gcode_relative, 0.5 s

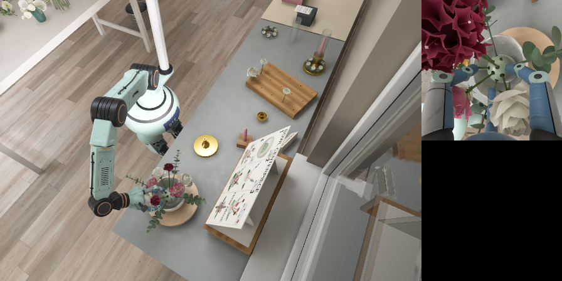R 311 -419 144, 44 63 -64, -30 -57 -77, 56, tips 0 -36 147, 31 18 146, -31 18 146. Base. Camera 752 -583 1236, -30 40 -87, 87 49 -7

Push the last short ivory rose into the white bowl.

G91 G1 X-7.9 Y-11.8 Z8.2 A0.0 B0.0 C0.0 S73.5
M100 (thumb) 0.0 -8.7 -0.2
M100 (index) 6.9 4.3 0.0
M100 (middle) -7.5 4.4 -0.1
